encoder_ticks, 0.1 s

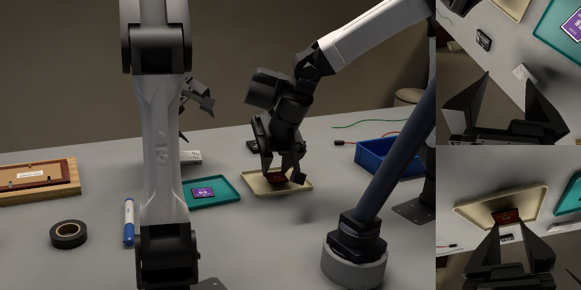R joints 53 7 120 38 117 64, 291 -63 28, 50 -9 -86, 24 97 4, 42. L joints 22 22 90 43 63 33, 420 51 106, 19 -57 -80, -3 81 -58, 75. Camera -410 518 509, 77 -48 -43, -52 -85 2
2651,2124,3415,2481,3377,2776,42,2293,2295,3073,2534,2763,2424,75

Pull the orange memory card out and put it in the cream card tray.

2651,2126,3417,2474,3378,2777,32,2293,2295,3073,2534,2763,2424,75
